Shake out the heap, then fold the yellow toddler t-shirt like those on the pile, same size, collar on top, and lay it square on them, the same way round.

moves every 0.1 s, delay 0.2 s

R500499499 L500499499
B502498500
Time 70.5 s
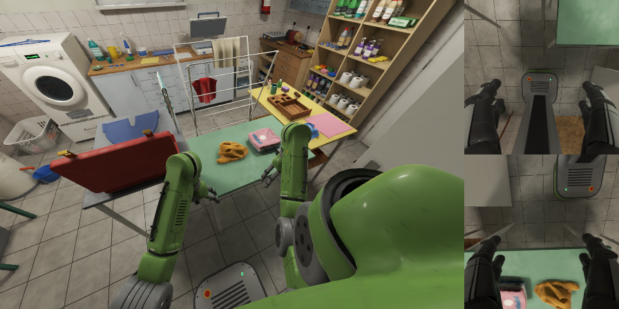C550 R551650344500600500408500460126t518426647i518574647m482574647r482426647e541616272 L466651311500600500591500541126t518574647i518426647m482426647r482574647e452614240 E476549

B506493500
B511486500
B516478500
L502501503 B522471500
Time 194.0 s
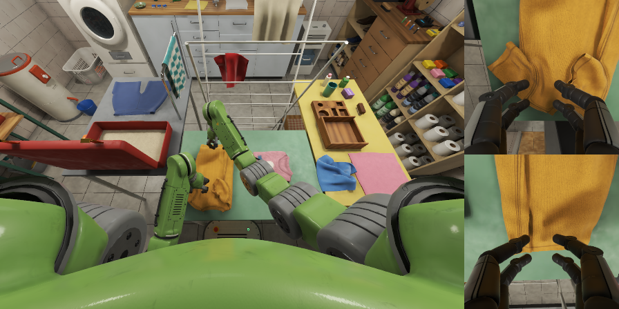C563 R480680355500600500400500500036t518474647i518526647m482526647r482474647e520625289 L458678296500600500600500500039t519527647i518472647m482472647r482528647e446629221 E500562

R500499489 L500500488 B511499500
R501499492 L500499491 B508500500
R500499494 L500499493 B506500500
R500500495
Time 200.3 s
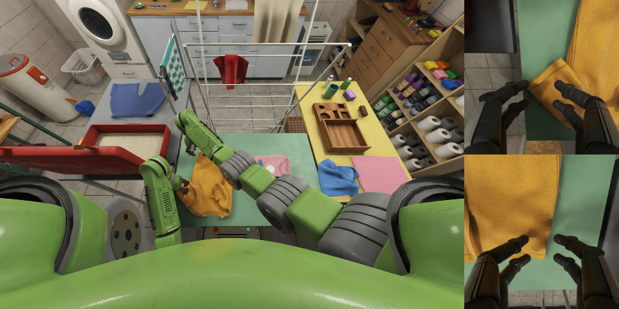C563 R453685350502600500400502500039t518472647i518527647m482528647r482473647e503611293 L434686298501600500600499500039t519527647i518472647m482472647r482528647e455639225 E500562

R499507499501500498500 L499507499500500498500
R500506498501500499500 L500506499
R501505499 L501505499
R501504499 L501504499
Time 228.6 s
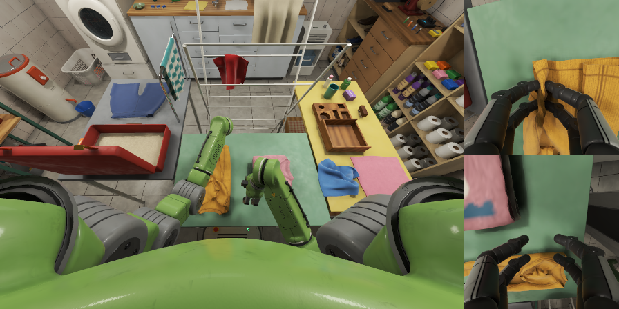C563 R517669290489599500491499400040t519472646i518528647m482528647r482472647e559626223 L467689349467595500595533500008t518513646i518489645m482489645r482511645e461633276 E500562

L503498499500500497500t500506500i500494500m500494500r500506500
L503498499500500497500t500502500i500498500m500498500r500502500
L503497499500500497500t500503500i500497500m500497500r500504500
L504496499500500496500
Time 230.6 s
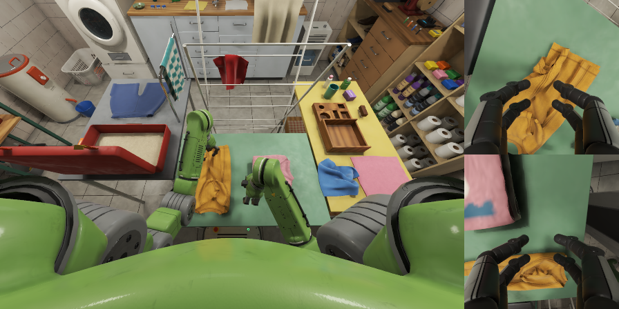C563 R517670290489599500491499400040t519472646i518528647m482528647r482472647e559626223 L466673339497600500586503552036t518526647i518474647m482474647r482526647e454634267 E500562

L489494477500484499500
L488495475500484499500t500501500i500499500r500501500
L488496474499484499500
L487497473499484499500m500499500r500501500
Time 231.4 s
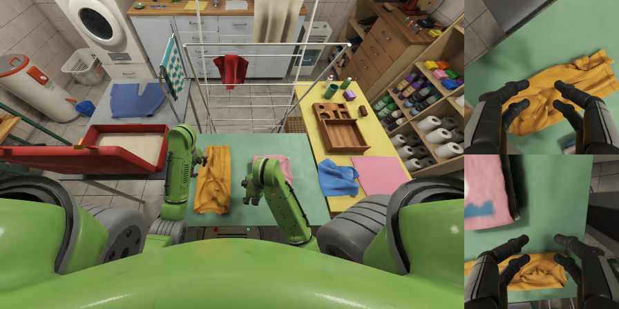C563 R517669290489599500491499400040t519472646i518528647m482528647r482472647e559626223 L456669318500600501551500586039t518528647i518472647m482472647r482528647e450635248 E500562

Le499480493
Le499482493
Le499481492
L500500499
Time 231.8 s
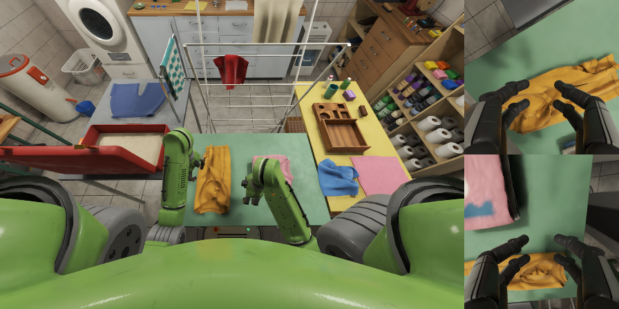C563 R517669290489599500491499400040t519472646i518528647m482528647r482472647e559626224 L455669315500600500546500589039t518528647i518472647m482472647r482528647e449635244 E500562

R498501497 L499502494500498500500
R493504494500499499500 L499505486500495500500
R490506492500498498500 L499506481500492500500e498502480
R490506492 L499506480500491500500e498498477
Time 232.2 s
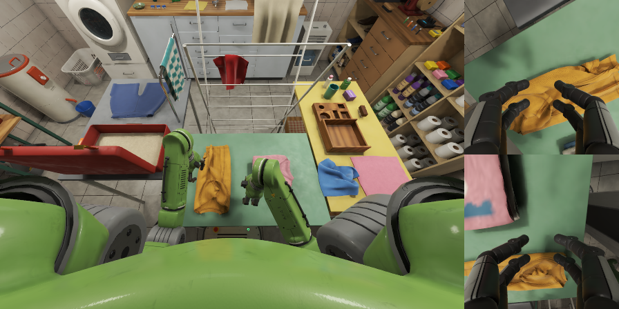C563 R517670289490599500491499400040t519472646i518528647m482528647r482472647e559626223 L455670313500600500544500590039t518528647i518472647m482472647r482528647e449635243 E500562

R489506492500499499500 L500507480500491500500e498498476
R489506492500499499500 L500507479500491500500e498498476
R490507492500499498500 L499507479500490500500e498498477
R490506492500498499500 L499507480500490500500
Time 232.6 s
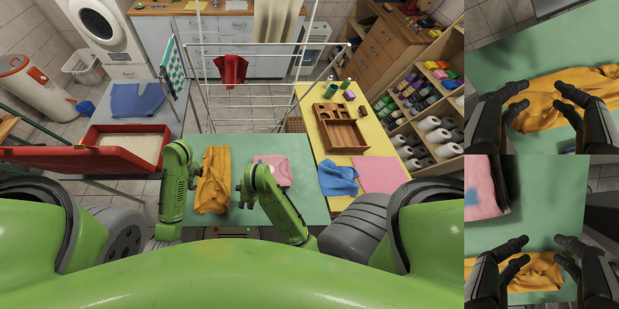C563 R512673286492600500493499400040t519472646i518528647m482528647r482472647e561627225 L455673305500600500532500595039t518528647i518472647m482472647r482528647e448635234 E500562

R489506492500498499500 L500507480500492500500
R489506492500499499500 L500507479500494500500
R489507492500499499500 L499507479500494500500
R489507493500499499500 L499507480500494500500
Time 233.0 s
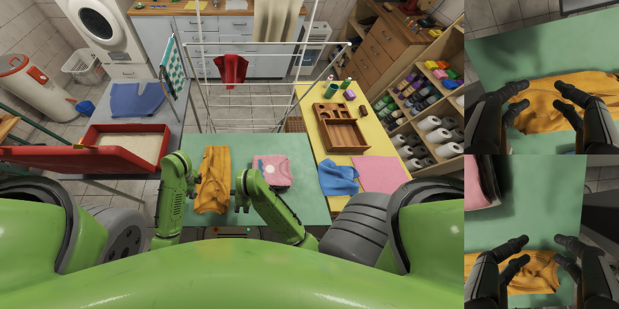C563 R507675282495600500496500400040t519472646i518528647m482528647r482472647e563629228 L455675296500600500520500598039t518528647i518472647m482472647r482528647e447634224 E500562

R490506493500499498500 L500506480500495500500
R490506492500498499500 L500506479499495500500
R489506492500498499500 L500507479499495500500
R489507492500499499500 L500507479500494500500
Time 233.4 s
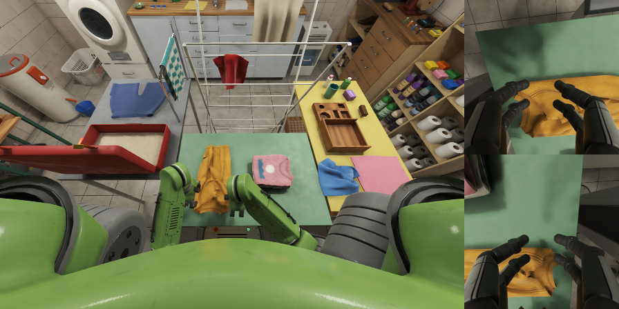C563 R503678279497600500497500400040t519472646i518528647m482528647r482472647e563630231 L454678287500600501511500599039t518528647i518472647m482472647r482528647e446634214 E500562

R489507493500499499500 L500506479500494500500
R490506492500499499500 L500506479500495500500
R492504494500499499500 L500505484500496500500
L500502492
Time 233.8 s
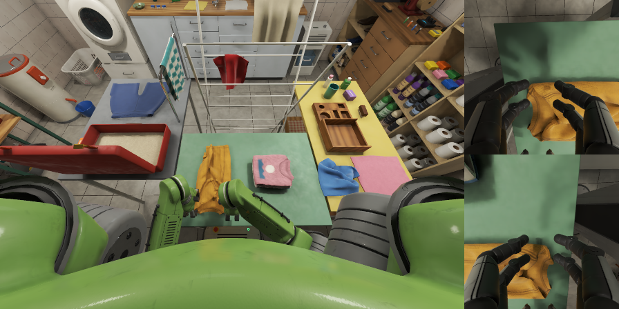C563 R498681275499600501499501400040t519472646i518528647m482528647r482472647e562632235 L454681277500600500502500600039t518528647i518472647m482472647r482528647e442630202 E500562

hold
hold
R500500500
hold
R500500500
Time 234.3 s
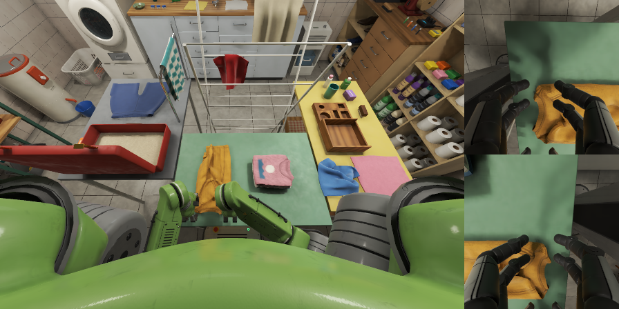C563 R497682275500600500500500400040t519472646i518528647m482528647r482472647e562632236 L454682275500600500500500600039t518528647i518472647m482472647r482528647e442629200 E500562

R500500501 L500500501
hold
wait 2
R500505500 L501506500
R499510499 L501511499
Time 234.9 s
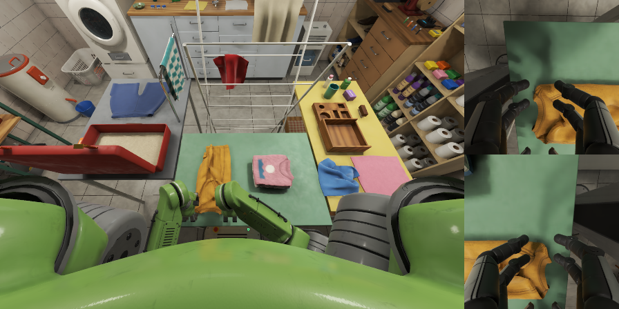C563 R497682275500600500500500400040t519472646i518528647m482528647r482472647e562632236 L454682275500600500500500600039t518528647i518472647m482472647r482528647e442629200 E500562

R499512499 L500512500
R499511500 L500511500
R499510500 L500510500
R499509500 L501508500
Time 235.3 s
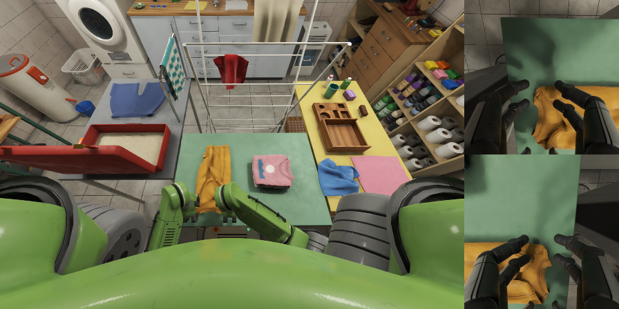C563 R496686275500600500500500400040t519472646i518528647m482528647r482472647e562634236 L455686275500600500500500600039t518528647i518472647m482472647r482528647e442630200 E500562

R500508500 L500507500
R500506500 L500506500
R500505500 L501506500
R500505500 L501505500
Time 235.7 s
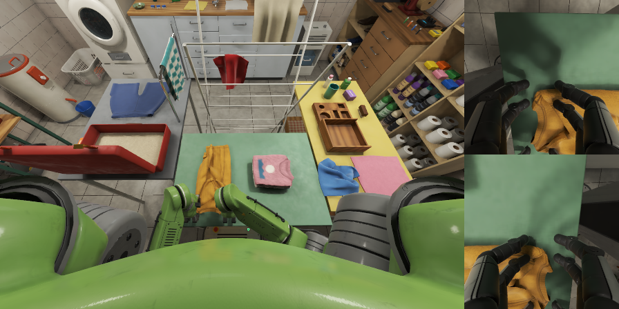C563 R496690275500600500500500400040t519472646i518528647m482528647r482472647e562634236 L455690275500600500500500600039t518528647i518472647m482472647r482528647e441630199 E500562

R500505500 L500504499
L500505499
R501504499t500502500i500498500m500498500r500501501 Lt500498500i500502500m500502500r500499501
Rt500503499i500494498m500494498r500503500 Lt500495499i500505499m500506499r500497501
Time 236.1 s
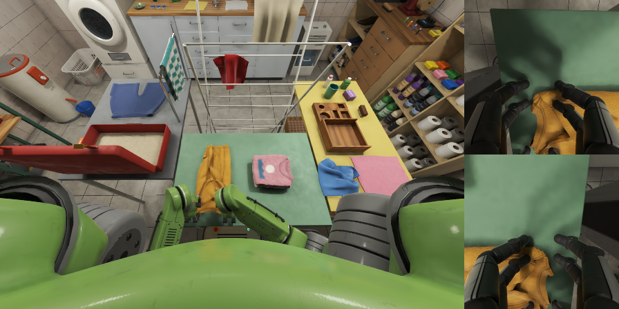C563 R495691275499600501500501400040t519472646i518528647m482528647r482473646e562635236 L455691275500600501500499600039t518528647i518472647m482472647r482527646e441630199 E500562

Rt500508498i500487497m500487497r500510498 Lt500492498i500510497m500511497r500492499
Rt500512497i500482495m500482495r500517496 Lt500500499i500501500m500501500r500500502
Ri500487496m500487496 Lt500501501i500499501m500499501r500501502
R501502500t500496502i500505502m500505502r500494503 L499503499t500502501r500501502
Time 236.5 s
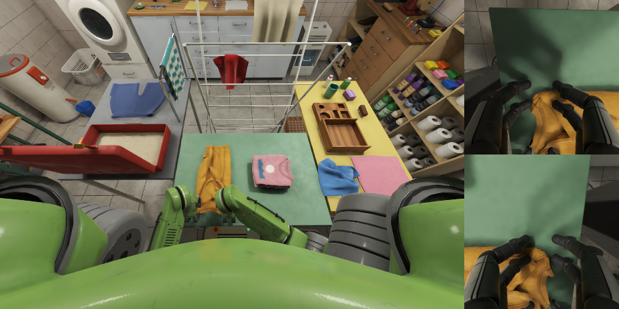C563 R495691275499600501500501400025t519478645i518519645m482519645r482478644e562635236 L455691275500600501500499600026t518522646i518479645m482479645r482523645e441630199 E500562

Rt500494503i500510504m500509504r500492504 Lt500499500i500502500m500502500
Rm500511504r500491505 Lt500498499m500503499r500500501
R501502501t500501501i500502502m500502502r500495504 L499504500t500493498i500510497m500511497r500493499
R501503502t500503499i500496499m500495499r500499501 L499504501t500486495i500520492m500521492r500481494
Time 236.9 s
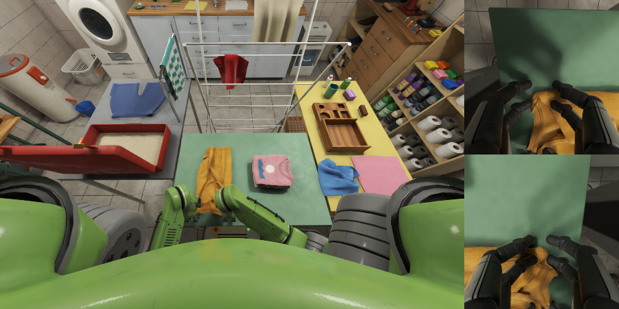C563 R495692275499600501500501400022t519480646i518518645m482518645r482484643e562635236 L455691276500600501500499600031t518524647i518477647m482477647r482523645e442630199 E500562

R501503502t500510497i500486495m500485495r500508498 L500503501t500498501i500502501m500502501r500499502
R501503502t500516494i500476490m500476490r500518493 L500502501t500501502i500496503m500496503r500502503
R501502502t500514494i500479491m500479491r500518493 L500501501499500500500t500502502i500497503m500498503r500503503
Rt500514494i500481491m500479490r500521491 L500502501t500491497i500514495m500513496r500490498
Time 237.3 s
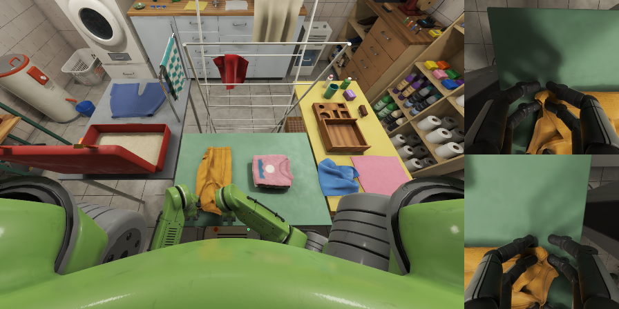C563 R496691276499600501500501400016t519483645i518515645m482515645r482486643e562635236 L455692276500600501500499600007t518514644i518491642m482491643r482512642e442631200 E500562

R501501501t500496504i500509506m500508504r500491504 L500503501t500497501i500503501m500501502r500502503
R501502502t500496503i500505504m500500501r500499502 L499502501t500498501m500498502r500502503
R501502502t500505498i500494498m500489496r500510497 L499502501i500498501m500501500r500502502
Rt500497501i500505502m500503501r500495503 Lt500494498i500509497m500509497r500494499
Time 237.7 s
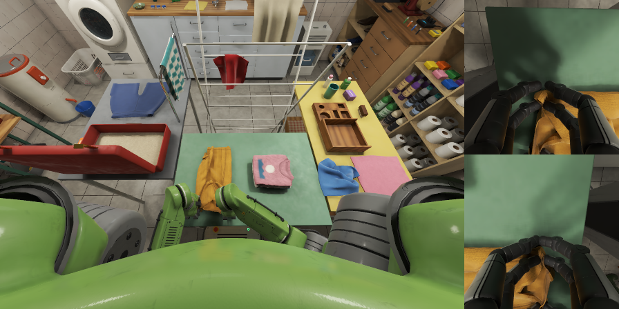C563 R496692276499600501500501400000t519491643i518503641m482510644r482491643e561635236 L455692277500600501500500600002t518511645i518493644m482492645r482510643e442631201 E500562

Rt500503499i500497499m500494498r500502500 Lt500501500i500500501m500499501r500504502
Rt500508497i500490496m500486494r500510496 Lt500500501i500498502m500497502r500506503
Rt500500502i500503503m500499502r500498504 Lt500500501i500499501m500501500r500501502
R501502501t500501500i500497500m500494498r500503500 Lt500494498i500508496m500508497r500495499
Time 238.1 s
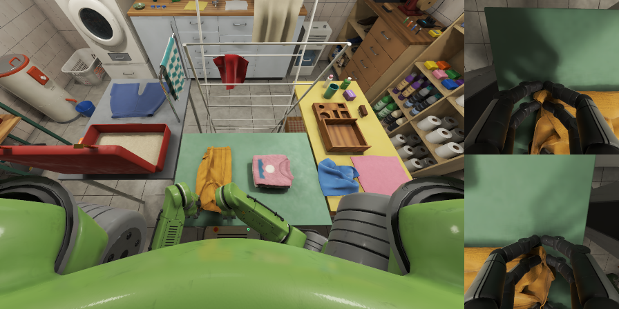C563 R495692277499600501500501400001t519490645i518507644m482512645r482492643e561635236 L455692277501600500500500600000t518510645i518494645m482491645r482509644e442631201 E500562

Rt500498502i500505503m500503501r500493503 Lt500499500i500499500m500499501r500501502
Rt500503499i500496499m500493498r500502500 Lt500497499i500504499m500504499r500499500
Rt500511496i500485493m500482493r500513495 Lt500500501i500498502m500498501r500505502
Rt500503501i500497501m500497501r500499503 L499503501t500497501i500502501m500498501
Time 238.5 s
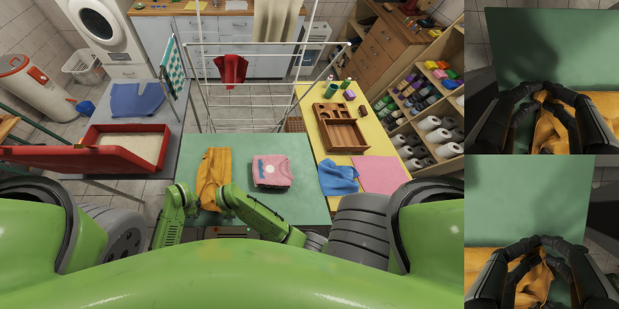C563 R495691277499600501500501400000t519491646i518507646m482512646r482492644e561635236 L455691277501600500500500600000t518509646i518493645m482491646r482509644e442631201 E500562

Ri500498502m500502501r500494503 Lt500497501i500503501
Rt500504500i500497501 Lt500495500i500504500
Rt500506500i500495500 Lt500494500i500505500
R501504501t500507499 Lt500494499i500506499
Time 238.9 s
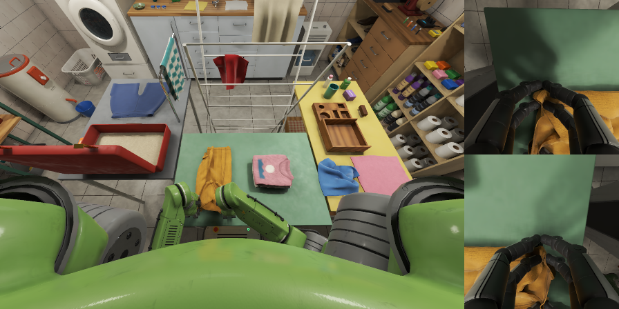C563 R495691277499600501500501400000t519492647i518505647m482513647r482492645e561635236 L455691277500600500500500600000t518507647i518494647m482490646r482510644e443631202 E500562

Rt500505498i500495498m500496499r500500501 Lt500492496i500511495m500508497r500495499
Rt500515492i500479489m500481492r500515494 Lt500482490i500525486m500522489r500481492
Rt500523486i500467479m500469483r500527485 Lt500474484i500536476m500533480r500470483
Rt500528483i500461473m500465478r500532480 Lt500473483i500537474m500533479r500469481
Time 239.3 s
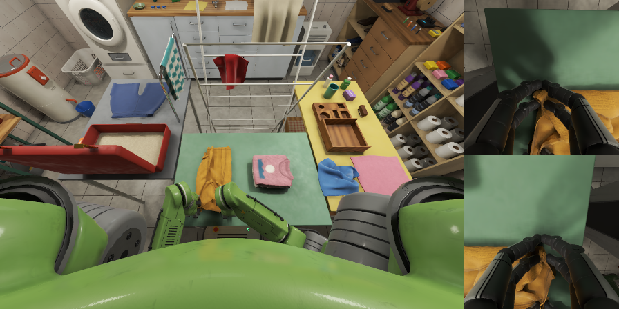C563 R495691277500600501500501400000t519494648i518505648m482512646r482491645e560635236 L455691277500600500500500600000t518505647i518494647m482492645r482510645e442631202 E500562

Rt500527483i500462473
Lm500532479
L500503500
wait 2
R501497501 L500497501
R501491502 L500490502
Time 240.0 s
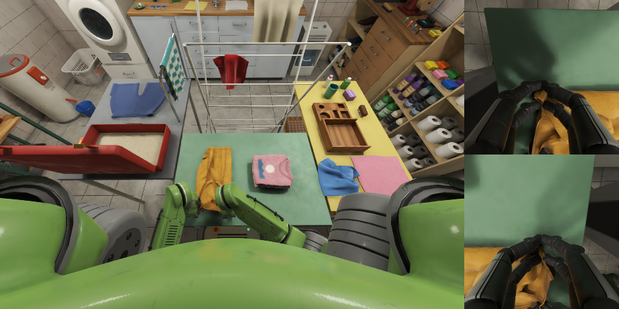C563 R495691277500600501500501400000t519495647i518505647m482510646r482493644e561635236 L455691277500600500500500600000t518504647i518495647m482493645r482509644e442631202 E500562

R500486504 L500486504
R500484505 L500485504
R500484505 L500484504
R500485506 L500484505
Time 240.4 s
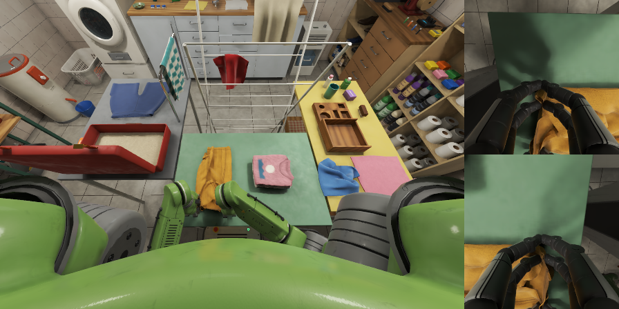C563 R496687278500600500500500400000t519495647i518505647m482510646r482493644e560634236 L455687278500600500500500600000t518504647i518495647m482493645r482509644e443631203 E500562

R501484507 L500484507
R500484508 L500484509
R500483510 L500483511
R500483512 L501483512
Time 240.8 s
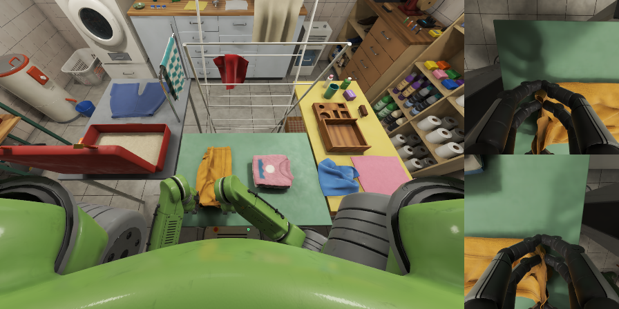C563 R496681280500600500500500400000t519495647i518505647m482510646r482493644e558632237 L455681280500600500500500600000t518504647i518495647m482493645r482509644e444632205 E500562

R501483512 L501484513
R501484513 L501484513
R501485514 L500485514
R501486516 L500486515
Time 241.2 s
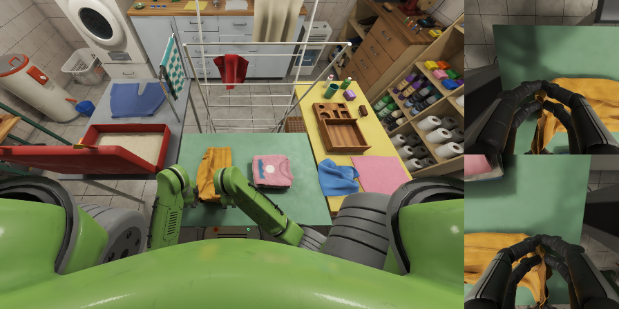C563 R496673285500600500500500400000t519495647i518505647m482510646r482493644e555630239 L455673285500600500500500600000t518504647i518495647m482493645r482509644e445632212 E500562

R501487517499500500500 L501487517499500500500
R500487518498500500500 L501487518498500500500
R500488519498500500500 L501487519498500500500
R501488520498500500500 L501487520498500500500
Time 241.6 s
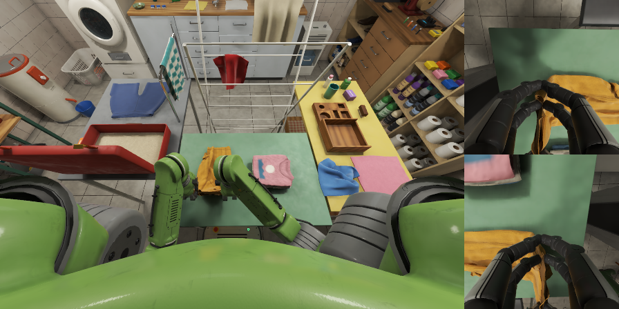C563 R496666293500600499500499400000t519495647i518505647m482510646r482493644e549625243 L455667293500600499500501600000t518504647i518495647m482493645r482509644e447629223 E500562

R501488521498500500500 L500488521498500500500
R501489522498500500500 L500489522498500500500
R501490523498500500500 L501490523
R501491523498500500500 L501492523499500500500
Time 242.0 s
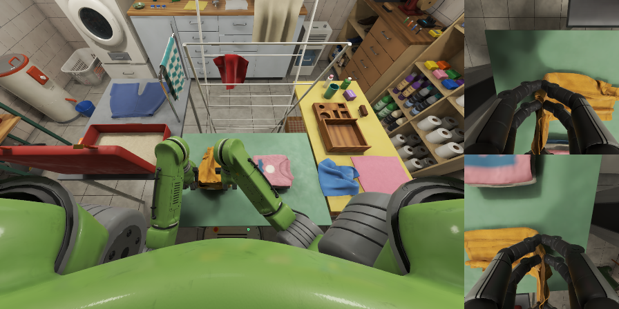C563 R496662300500600496500496400000t519495647i518505647m482510646r482493644e545622247 L455662300500600495500505600000t518504647i518495647m482493645r482509644e448624231 E500562

R501494522e494495510 L501494522498500500500e502484523
R500496520499500500500 L501495520
R500498512 L501497512500500500500
hold
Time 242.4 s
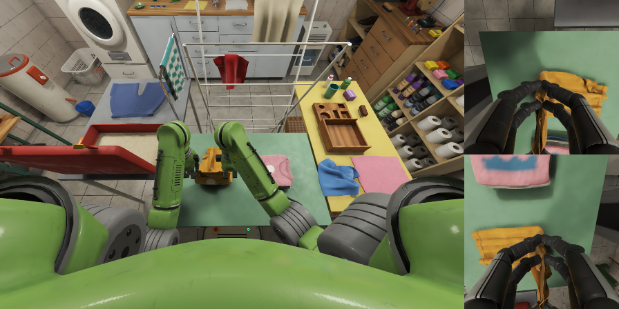C563 R497659310500600493500493400000t519495647i518505647m482510646r482493644e540618255 L455659310500600492500508600000t518504647i518495647m482493645r482509644e449618242 E500562

L500499499
hold
hold
hold
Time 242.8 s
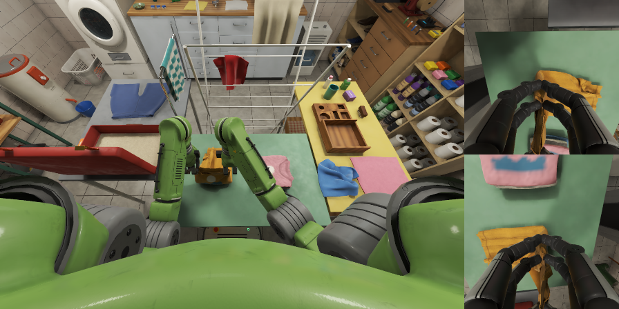C563 R497659313500600492500492400000t519495647i518505647m482510646r482493644e539618257 L455660314500600491500509600000t518504647i518495647m482493645r482509644e450618245 E500562

hold
hold
hold
hold
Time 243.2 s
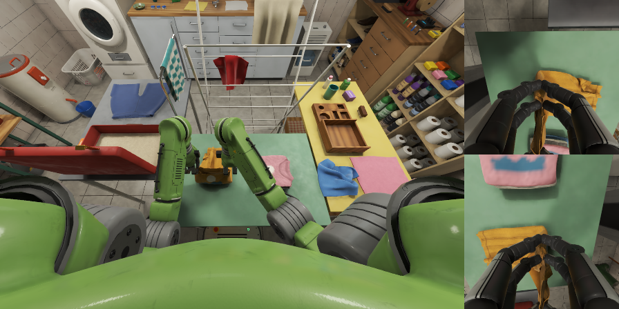C563 R497659313500600492500492400000t519495647i518505647m482510646r482493644e539618257 L455660314500600492500508600000t518504647i518495647m482493645r482509644e450618245 E500562

R501500508499500500500 L501500508499500500500
R501501518497500500500 L501502518498500500500
R500503523497500500500 L500504523497500500500
R500506524498500500500 L500506523497500500500
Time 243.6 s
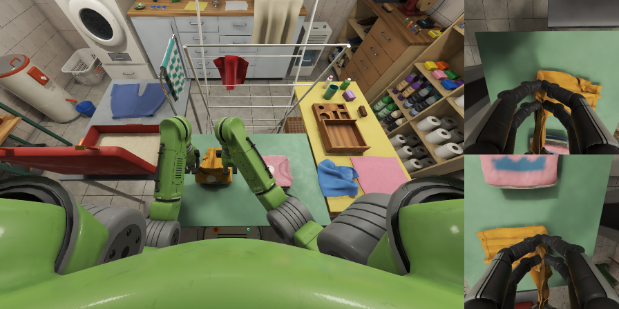C563 R497660315500600491500491400000t519495647i518505647m482510646r482493644e538617259 L455660315500600491500509600000t518504647i518495647m482493645r482509644e450618247 E500562

R501507523498500500500 L501506522498500500500
R502507521498500500500 L501507521498500500500
R501508519498500500500 L501508520498500500500
R501509519498500500500 L501508520498500500500
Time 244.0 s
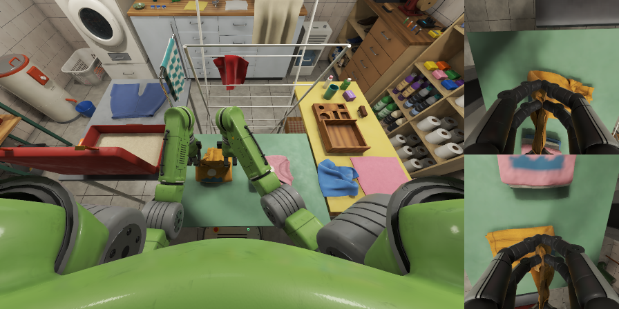C563 R497662326500599485500485401000t519495647i518505647m482510646r482493644e533616270 L456663326500599485500515599000t518504647i518495647m482493645r482509644e451617261 E500562

R501509519498500501500 L501509519498500500500
R501509519498501501500 L501510518498500500500
R501510518498500500500 L501510517499500500500
R501512516499500500500 L500511516499500500500
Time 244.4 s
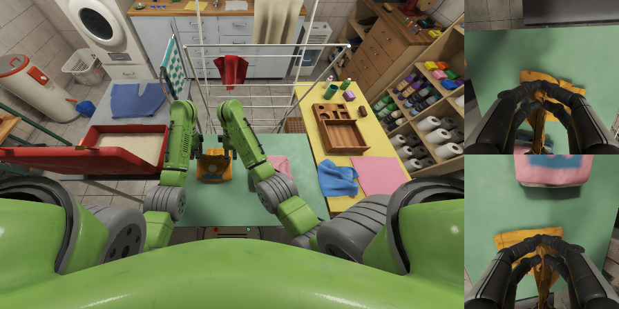C563 R497666334500598482500482402000t519495647i518505647m482510646r482493644e531616277 L456666334500598481500519598000t518504647i518495647m482493645r482509644e451617270 E500562

R501513515499500500500 L501513515499500500500
R501514515499500500500 L501514515499500500500
R502514514499500501500 L501514514499500500500
R502515513498500501500 L501514513498500500500
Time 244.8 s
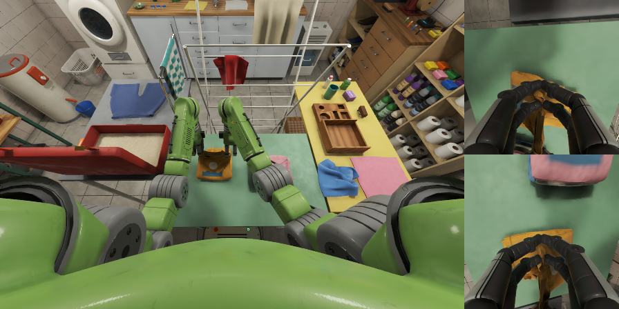C563 R497672341500598478500478402000t519495647i518505647m482510646r482493644e529616285 L456672341500598478500522598000t518504647i518495647m482493645r482509644e452619278 E500562

R501514512498500500500 L501514511
R500512510 L501512510499500500500
R500510507 L500511508
R501509506 L500509506
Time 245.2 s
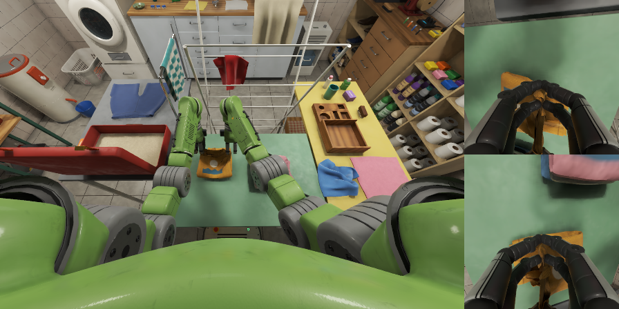C563 R497679348500597474500474403000t519495647i518505647m482510646r482493644e527616293 L456679348500597474500526597000t518504647i518495647m482493645r482509644e452621287 E500562

R501508505 L500508504
R501508504 L501507504
R501508504500500500500 L501507504
R501506503 L501506503
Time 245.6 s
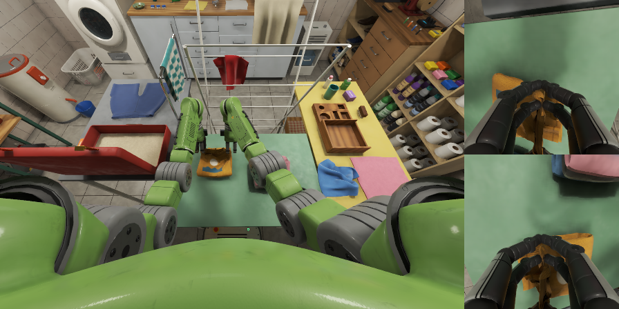C563 R497683351500597474500474403000t519495647i518505647m482510646r482493644e527616295 L456683351500597474500526597000t518504647i518495647m482493645r482509644e452621290 E500562

R501503501 L500504501
hold
hold
hold
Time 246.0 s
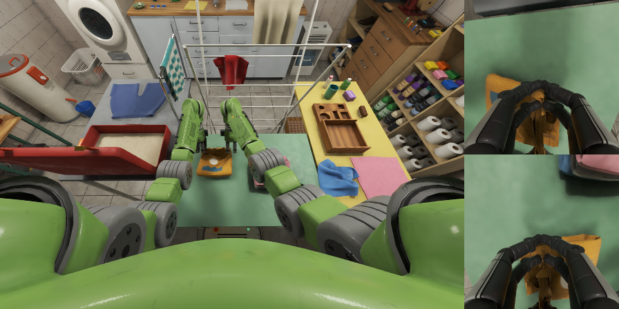C563 R498686352500597474500474403000t519495647i518505647m482510646r482493644e526615297 L456686352500597474500526597000t518504647i518495647m482493645r482509644e452622291 E500562

hold
hold
R501499498 L500498498
R502499498
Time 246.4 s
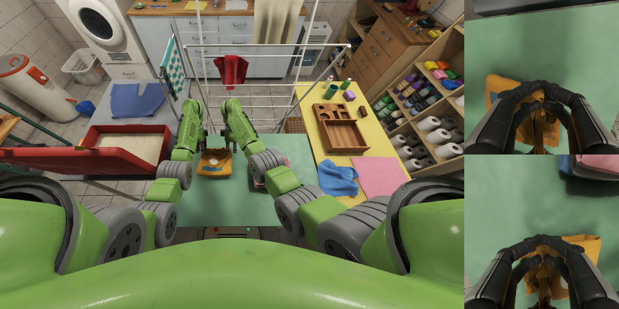C563 R497686352500597474500474403000t519495647i518505647m482510646r482493644e526615297 L456686352500597474500526597000t518504647i518495647m482493645r482509644e452622291 E500562

L501499498
hold
hold
R500502501 L500501501
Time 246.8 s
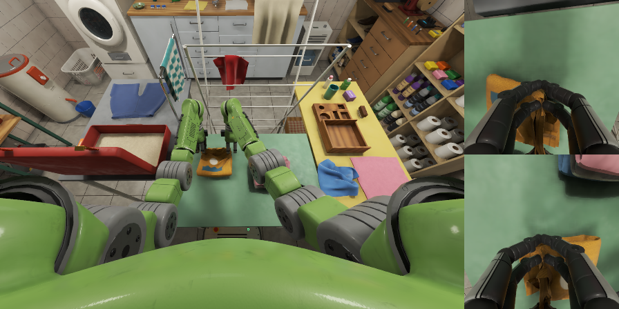C563 R498686352500597474500474403000t519495647i518505647m482510646r482493644e527616297 L456686352500597474500526597000t518504647i518495647m482493645r482509644e452622291 E500562

R501504502 L500504502
R501505502 L501505503
R501505503 L501505503
R501505503 L501505502
